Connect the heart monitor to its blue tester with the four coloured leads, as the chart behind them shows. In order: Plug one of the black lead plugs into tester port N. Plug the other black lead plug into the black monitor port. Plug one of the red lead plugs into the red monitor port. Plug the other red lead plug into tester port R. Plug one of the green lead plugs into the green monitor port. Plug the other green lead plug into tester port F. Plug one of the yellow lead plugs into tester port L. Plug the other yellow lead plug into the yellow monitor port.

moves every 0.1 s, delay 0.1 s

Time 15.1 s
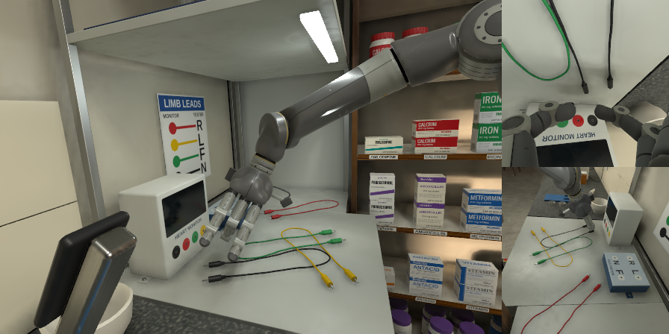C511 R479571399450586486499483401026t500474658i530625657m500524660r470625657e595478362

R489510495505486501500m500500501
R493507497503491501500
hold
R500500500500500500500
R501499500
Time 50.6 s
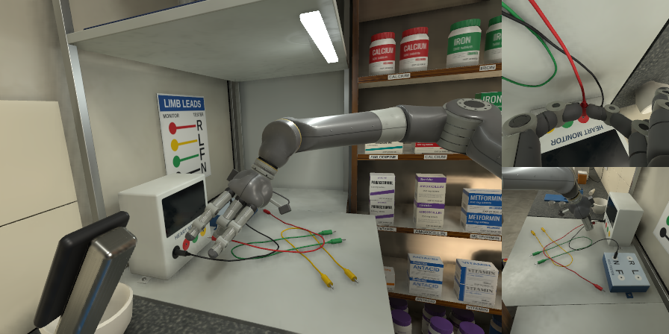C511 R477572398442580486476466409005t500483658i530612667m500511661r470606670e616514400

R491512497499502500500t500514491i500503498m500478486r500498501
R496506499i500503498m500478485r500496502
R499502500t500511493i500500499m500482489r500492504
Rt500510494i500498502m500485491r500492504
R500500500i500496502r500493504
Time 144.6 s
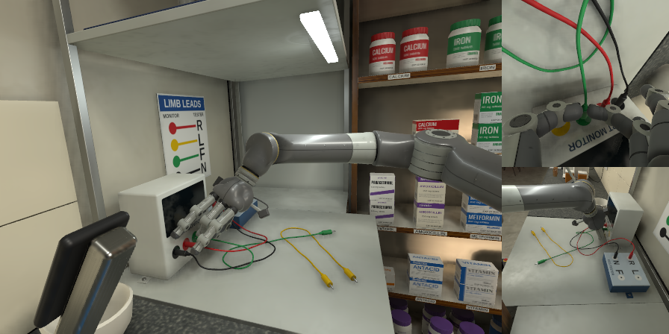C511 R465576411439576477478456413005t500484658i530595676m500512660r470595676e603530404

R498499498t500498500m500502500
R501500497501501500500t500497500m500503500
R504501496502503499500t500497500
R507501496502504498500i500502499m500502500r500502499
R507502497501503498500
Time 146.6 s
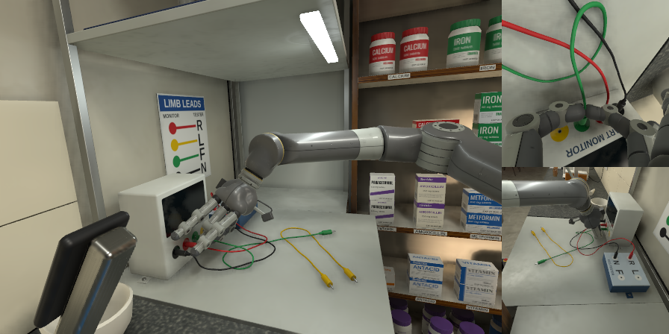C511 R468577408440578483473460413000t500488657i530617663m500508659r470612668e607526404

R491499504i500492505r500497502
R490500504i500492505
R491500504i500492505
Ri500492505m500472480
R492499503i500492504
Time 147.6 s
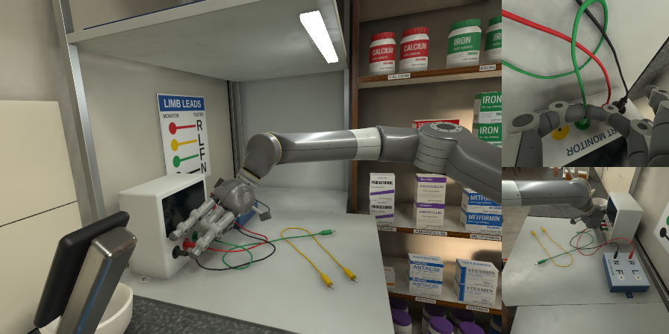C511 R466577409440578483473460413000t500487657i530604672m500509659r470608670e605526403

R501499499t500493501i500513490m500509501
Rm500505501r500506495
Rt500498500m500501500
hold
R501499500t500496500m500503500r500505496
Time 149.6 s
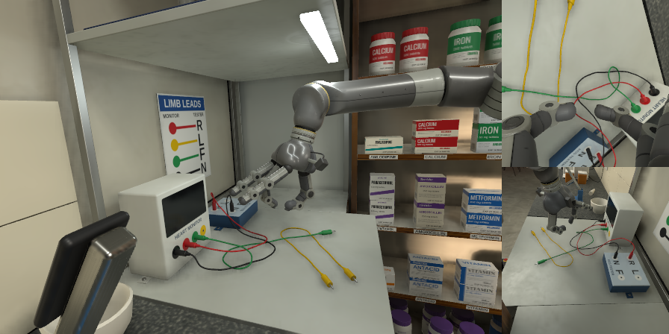C511 R516560415468595493412468464026t500474658i530625657m500524660r470625657e632495389

R527503509498534482500e483480482
R525503509501534483500e479483483
R521504509503534484500e478486485
R519505510505534485500e476490488
R517506510507534486500e475493491
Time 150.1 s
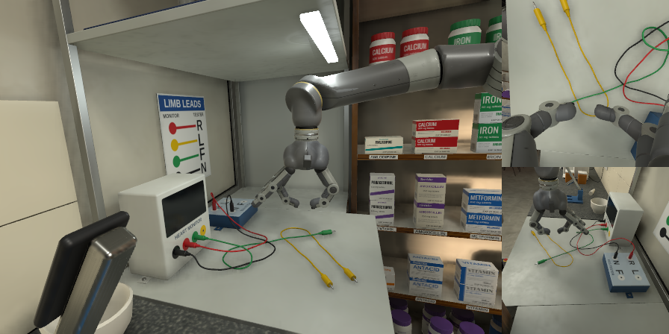C511 R532562420498600502404498528026t500474658i530625657m500524660r470625657e623485380

R515508510509534486500e474497493
R513508511511533487500e472500495
R512511511513532488500e473504498
R511513511514531488500e473507500
R508515510515528489500e474509502
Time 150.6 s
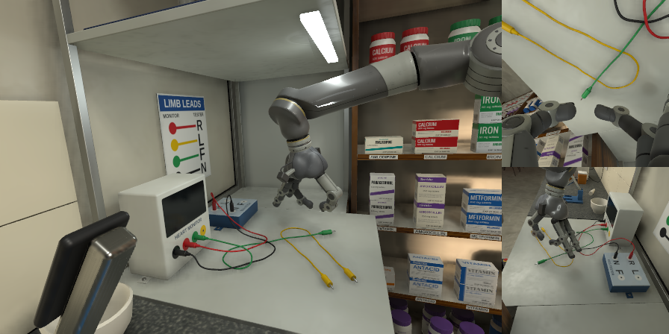C511 R541566427527596511442507581026t500474658i530625657m500524660r470625657e609484376

R506517508514523491500
R505517507512517494500
R503515505509512496500
R501508502504506497500
hold
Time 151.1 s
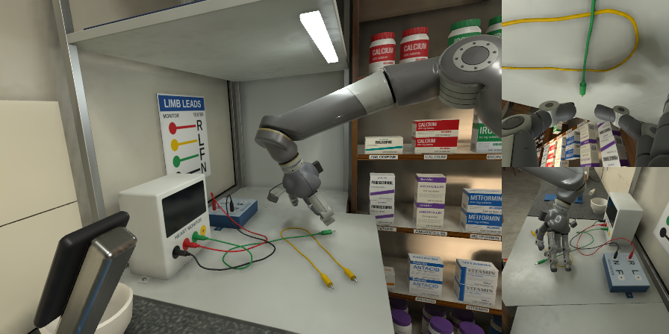C511 R545575431546587517481491598026t500474658i530625657m500524660r470625657e599489378

hold
hold
R501506500t500502499m500498499r500499501
R503511500t500504498i500497502m500495498r500496504
R504516501t500502499i500499500m500498499r500499500
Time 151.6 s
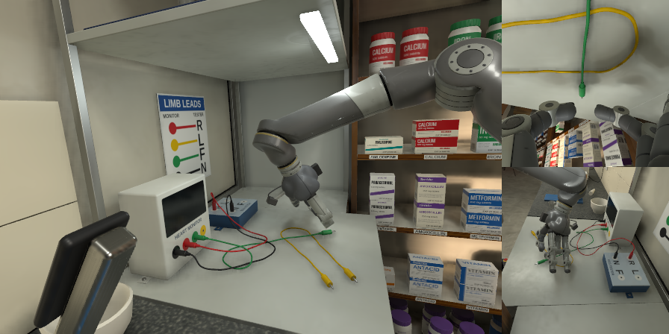C511 R545576431548586517481491598026t500474658i530625657m500523660r470625657e598490378

R503518501t500504499i500498502m500495498r500497502
R502516500t500499501i500503498m500502501r500502498
R501513499501499501500r500503498
R500510500m500503502
R500506500500500500500
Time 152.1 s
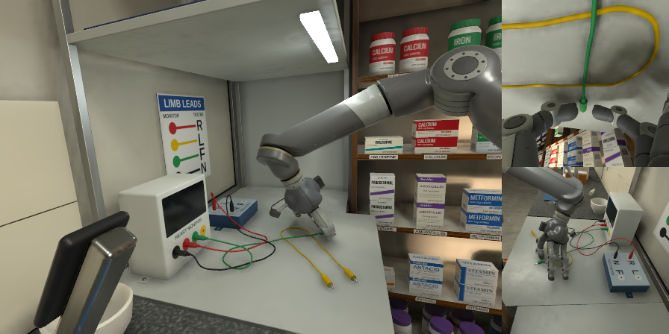C511 R546585432547586518481490598021t500477657i530624657m500521659r470624657e598492381

R500503500
hold
hold
Rt500505501m500495500
hold
Rm500495500
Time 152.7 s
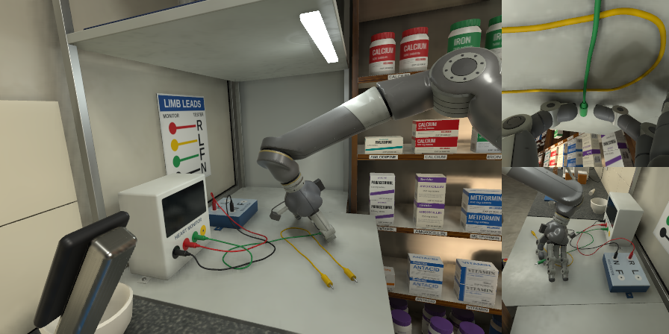C511 R546586431547586518481490598021t500477657i530624658m500522660r470625657e598493381

Rt500503501m500495500
Rt500503500m500495500
Rm500495500
Rt500503500m500495500
Rt500499501m500499500
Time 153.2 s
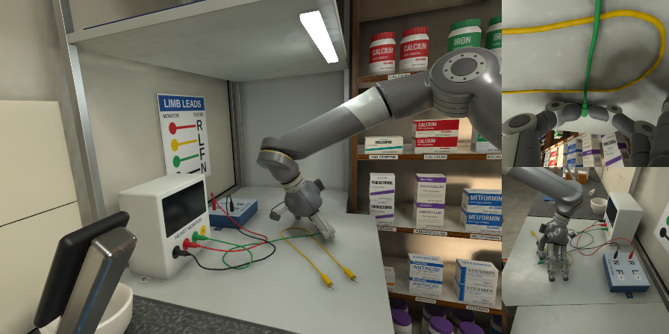C511 R546586431547586518481490598008t500483657i530624658m500514660r470625657e598493381

Rt500501499i500499500m500495497r500498501
Rt500504497i500496504m500491494r500495504
Rt500507496i500492506m500487492r500493506
Ri500492507m500489493r500492506
Rt500508496m500487493r500492506
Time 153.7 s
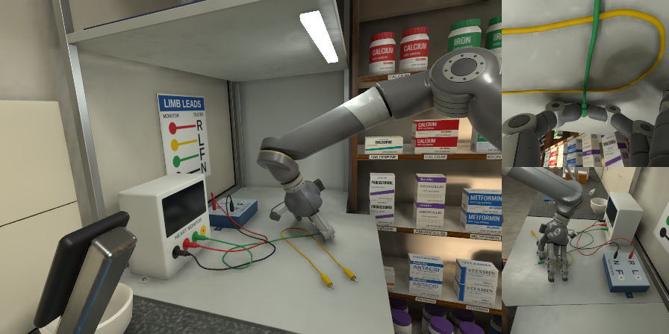C511 R546587432547586518481490598006t500483657i530620661m500512660r470621660e598493381

Ri500492506r500492506
Rr500492505
Ri500492506r500492505
Rr500492505
R501500499i500492506r500492505
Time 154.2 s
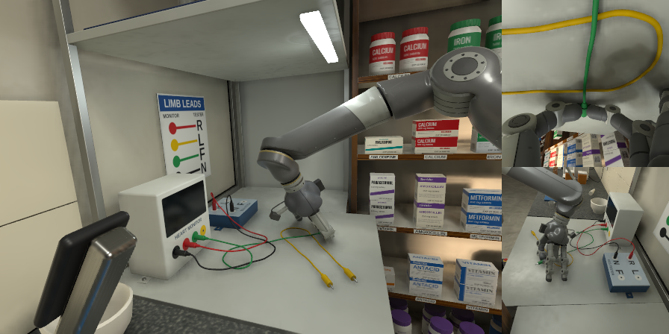C511 R546586432547586519481489598006t500483657i530617663m500512660r470608669e598493381

R501497499500500500500r500492505
R499493497502501500500e502497498
R494488494505503500500i500493505e498495495
R488489491507505500500t500507496i500495503m500489494e491496493
R481494486507507500500t500506497m500491495e484501493
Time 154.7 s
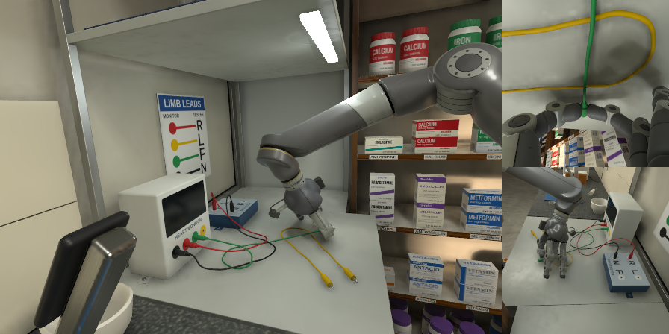C511 R545583431547586522483484597006t500483657i530610669m500512660r470598675e598491380

R481501486505507499500t500507496m500489494e481506496
R486507489502505499500t500508496i500497502m500488493
R492509493501503500500i500496502m500487493
R496507498t500507496m500489494
R499504500500500500500t500503498i500499500m500494497
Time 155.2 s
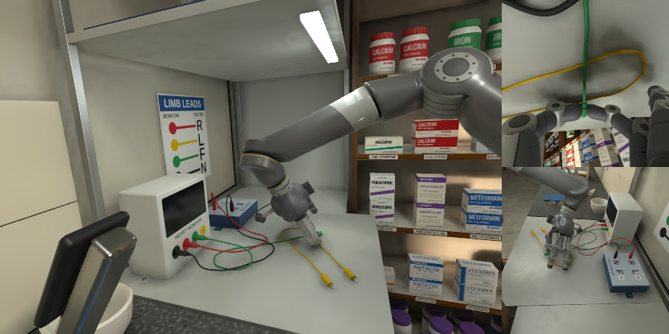C511 R537584424550583524493477597005t500483658i530604673m500512660r470598675e591493378

Rt500499500i500503498m500499500
Rt500498500m500501500
Rt500497500i500503499m500503500
Rt500496500m500505500
Rt500496500
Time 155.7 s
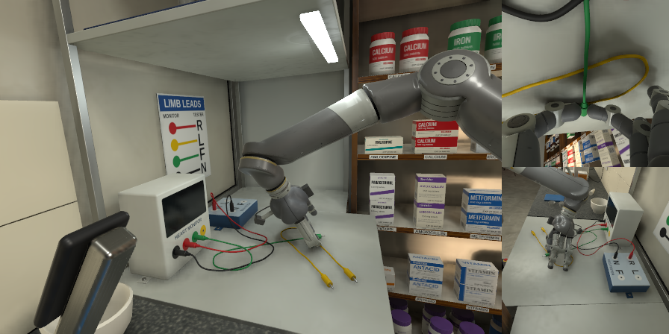C511 R537585424550583524493477597008t500481658i530605672m500513660r470598675e590494378

Rt500499500i500508495m500504500r500512493
Rr500515491
Ri500508494r500515490
Ri500508493r500513491
Ri500509493r500512490
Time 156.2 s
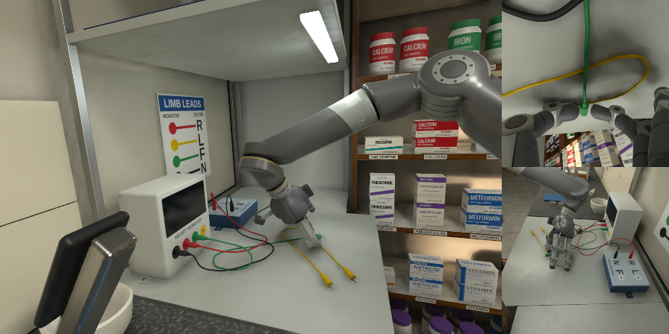C511 R537585424550583524493477597016t500479657i530613667m500518660r470611668e590494378

Ri500510492r500509492
Rr500505496
Rr500503497
hold
R500500500497499500500m500501500r500505496
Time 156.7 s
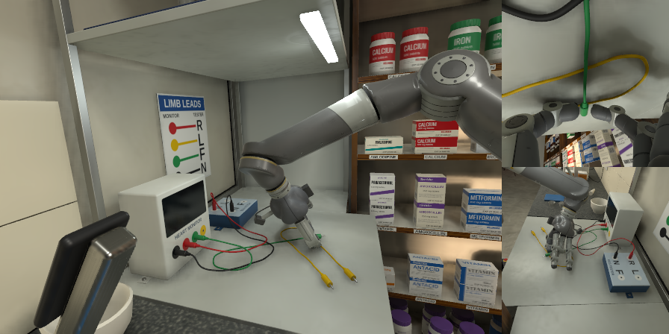C511 R537585424550583524493477597016t500479658i530624658m500518660r470619662e590494378

R499501501492498499500r500503497
R498502502490497498500
R498503501492498499500r500505496
R500502500496499499500r500505496
hold
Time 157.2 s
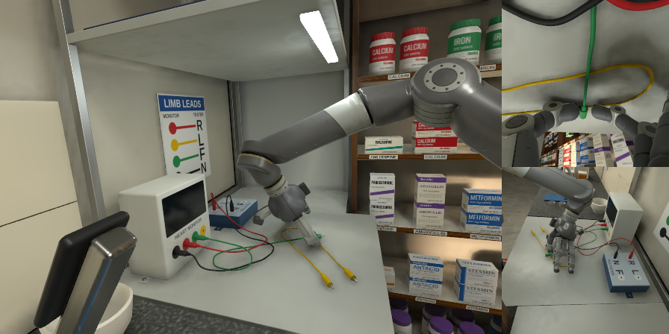C511 R536586424551585514490490599016t500479657i530624657m500519660r470619662e589497380

Rt500499501r500505496
Rt500504501m500495500
hold
Rt500504500m500495500
Rt500504500m500495500
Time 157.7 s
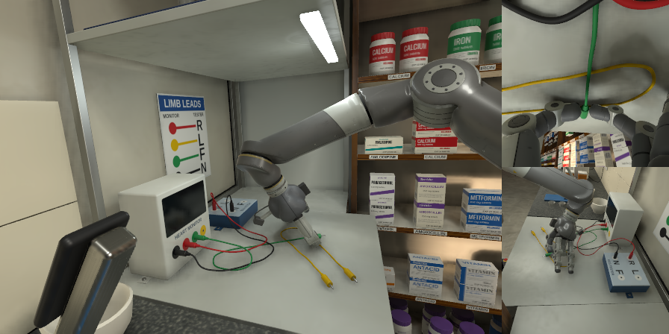C511 R536586424551585514489490599010t500482658i530624657m500515660r470623658e588497380

Rt500500499m500497498r500501499
Rt500503497i500497502m500492495r500498502
Rt500506496i500493506m500488492r500494505
Rt500504497i500492506m500492495r500491507
Rt500502499i500492506m500496498r500490508
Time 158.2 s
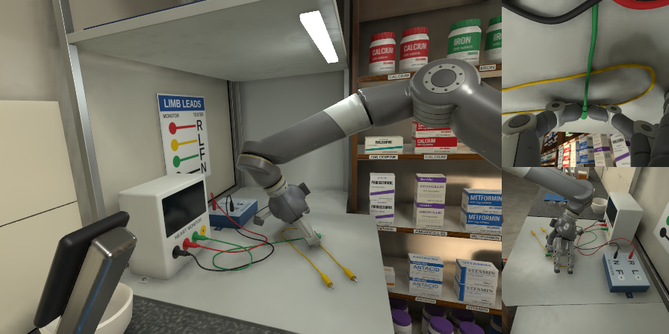C511 R536586425551585514489490599006t500483657i530621660m500513659r470619662e588497380

R500500500t500503499i500492506m500495498r500493505
R500501500499500500500t500504498i500492506m500494497
Rt500505497i500492506m500492496r500498501
Rt500506497m500491495r500497502
R500501499t500507496i500492506m500489494r500496502
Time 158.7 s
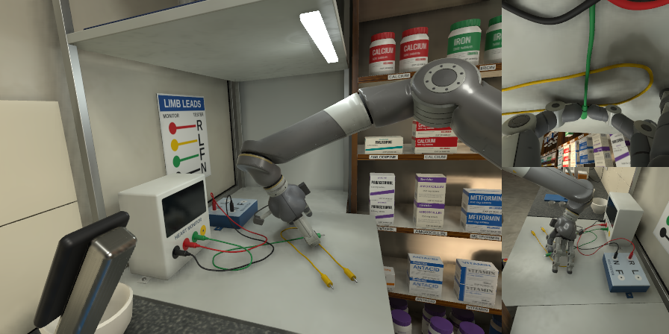C511 R536586425551585515489489599007t500483657i530617663m500513659r470609670e588497380

R500499499r500496502
R501496500t500508496m500488494r500497502
R499491501499500501500i500492505r500495502
R497485504500500503500i500492505
R493479511501501508500t500505498i500492505m500492497r500497501
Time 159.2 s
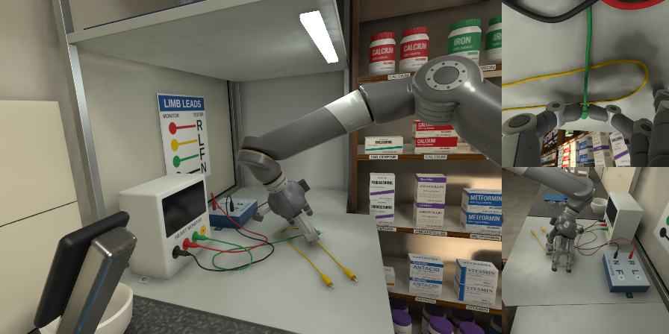C511 R535583425549586515489489599006t500483657i530609669m500513659r470602673e589496379

R488475517503502513500t500503499i500492505m500495498r500495502e517493502
R482473525504503519500i500493504m500494498r500494502e523494505
R477473531505504523500i500496502m500495497e526495507
R474474535506504527500t500505498m500493497r500498501e530497510
R472477538506505530500t500505497i500498500m500492496e534501512
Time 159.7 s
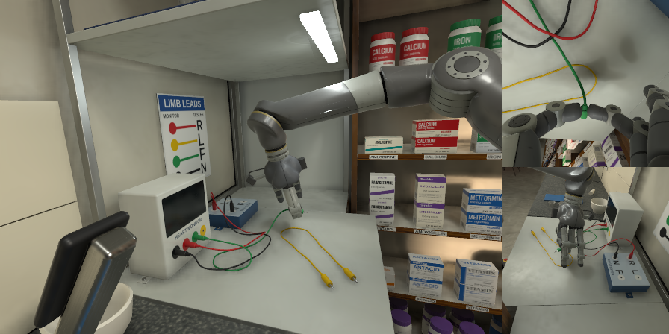C511 R525569438520596519499480598007t500483658i530599675m500513660r470594676e598493381

R471479540505505531500t500506497i500498501m500491495e533507515
R470481541505505532500t500507496i500497501m500489494e534511517
R469484541504505533500t500508496i500497501m500488494e535517520
R469487541503504534500m500488493e534524523
R469491542503504535500t500509495m500487493e531532525
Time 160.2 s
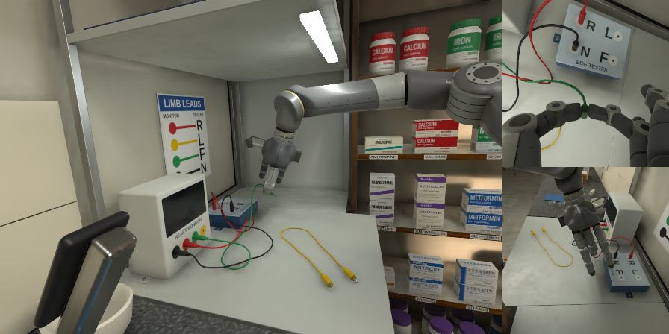C511 R507559460466590527521479595006t500483658i530595676m500513660r470595676e614498390

R469494541502504534500e526540526
R471499538501503531500e519545525
R475505533501502528500e514546523
R481510525501502522500e510542518
R487512517501501515500
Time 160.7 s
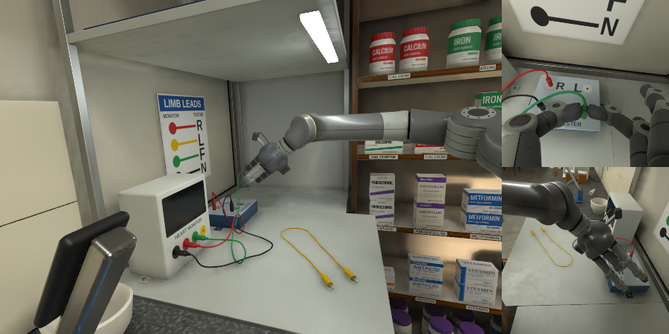C511 R490557481426559532535494593006t500484658i530595676m500513660r470595676e624519403

R492513509501500509500
R497512503
R499507500500500502500t500507496i500499500m500489494
R500503500t500505498i500499501m500493497r500499501
Rt500504498m500494498
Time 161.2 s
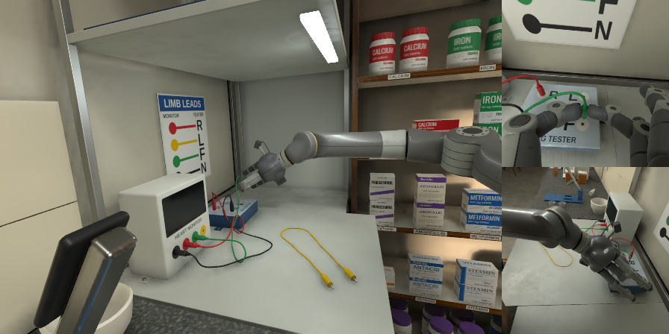C511 R487562484420550532536497593006t500484658i530594676m500513660r470595676e625530407

Rr500499500
Rm500494497
R500501499t500505497i500501499m500492496r500501499
R501506499t500507496i500502499m500489494r500502499
R502510498i500501499
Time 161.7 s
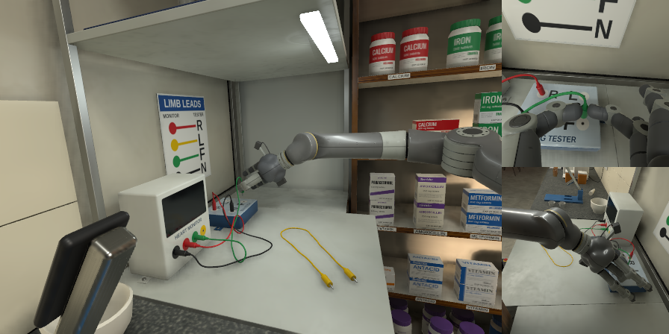C511 R487563484420550532536497593006t500484658i530594677m500513661r470594676e625530407

R501510499t500508496m500488494
R500508500
R500506500
R500505499
R500505499
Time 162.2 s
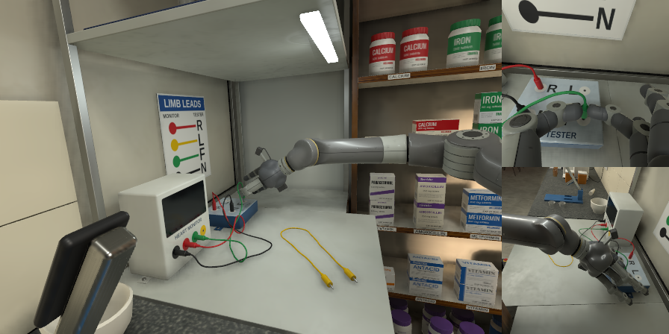C511 R488568484420550532536497593006t500484658i530595676m500513660r470595676e626532408

R500505500
R500505500
R500506500500501500500m500487493
R500507500t500510495m500485492
R500506500t500511494m500483490
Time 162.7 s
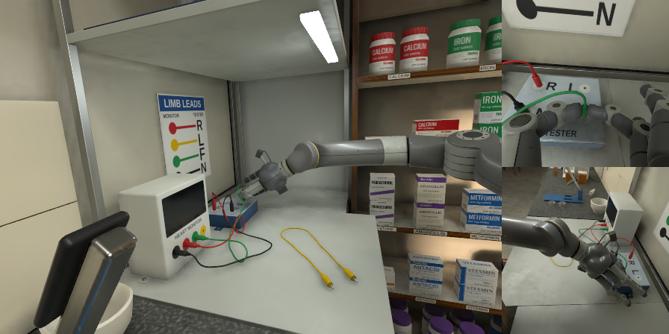C511 R488570484420550533536497593006t500484658i530595676m500513660r470595676e626532408

Rt500512493m500480488
Rt500514491m500478486
Rt500515491m500476485
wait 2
R499503500t500511493m500481489r500499500
R499501500t500504498m500493497r500499500
Rt500499500m500501500r500501500
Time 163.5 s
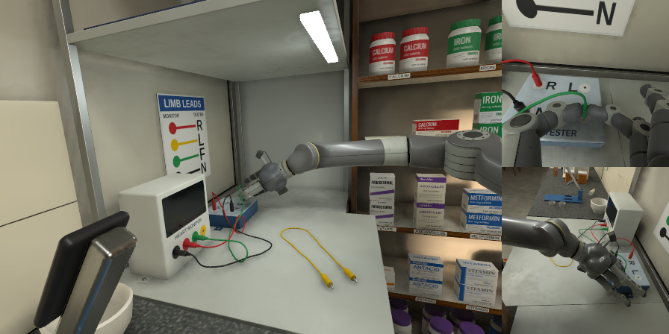C511 R488570483420550533537497593005t500484658i530595676m500513660r470595676e627532408

R500500500t500498500m500502500r500501500
R499497500501500500500t500497500m500503500
R499493501502500499500
R498491501502500499500t500498500
R498491501502500500500t500499500i500510495m500501500r500509495
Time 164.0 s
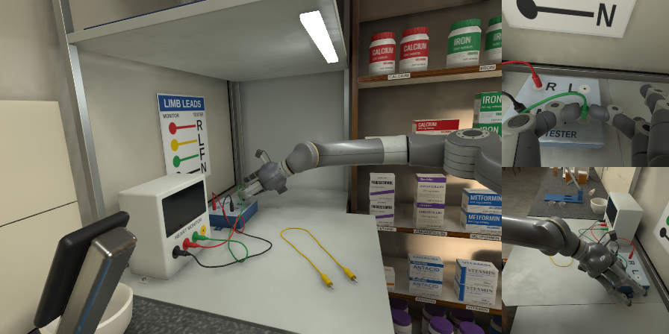C511 R488569484420550534536495593011t500481658i530595676m500516661r470595676e626531407

Ri500517491r500519489
R500498500t500501500i500517490r500520488
Ri500516489r500518488
Ri500513490r500511492
Rt500504500i500512491m500495499r500509493
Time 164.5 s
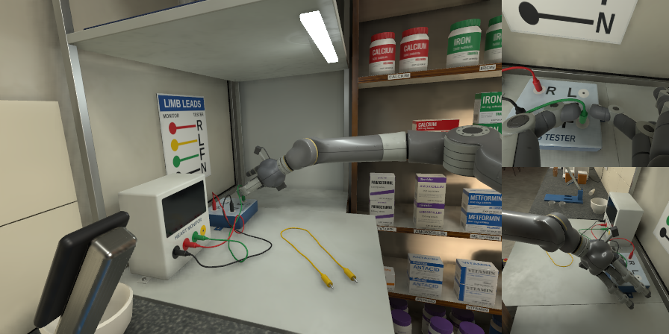C511 R487566484420549535536494593012t500481658i530613666m500517661r470615664e626529407

R499499500t500505500m500494499
hold
R499499500t500504500m500495500
Rt500504500m500495500
Rt500504500m500499500
